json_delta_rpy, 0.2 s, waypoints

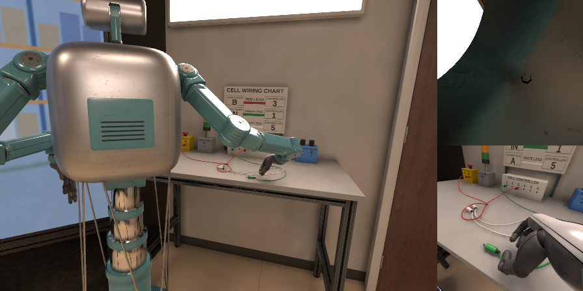R -8 -588 881, 31 47 -83, 84 -54 0, 12, tips 17 28 106, 17 66 108, 6 43 74. L 94 195 843, -63 -8 -77, -78 6 63, 96, tips 15 12 123, 21 -106 124, 4 -106 125. Base. Camera -901 23 1228, 90 -40 -20, -40 -92 3

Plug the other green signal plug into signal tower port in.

{"right": {"position": {"x": 2.8, "y": 4.1, "z": -2.0}, "rotation": {"roll": 0.0, "pitch": 0.3, "yaw": -0.7}, "grip": 0.13, "thumb": {"thumb_x": 0.1, "thumb_y": 0.0, "thumb_z": 0.0}, "index": {"index_x": -0.4, "index_y": 0.5, "index_z": -0.1}, "middle": {"middle_x": 0.0, "middle_y": 0.0, "middle_z": 0.1}}, "left": {"position": {"x": 0.1, "y": 0.0, "z": 0.0}}, "base": {"forward": 0.2, "left": -0.2, "turn_left": 0.0}}
